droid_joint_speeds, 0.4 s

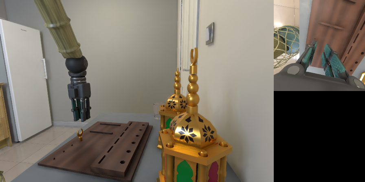R joints 140 9 34 124 -51 -36 12, 566 -11 129, 0 1 -100, 83 -56 0, 26. Torso joints 581. Base. Camera 638 -674 334, 27 95 -16, 96 -28 -3

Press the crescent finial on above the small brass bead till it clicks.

[-0.07, -0.17, -0.08, 0.05, -0.07, 0.20, 0.18, 0.77, 0.000, 0.000, 0.000, 0.000]
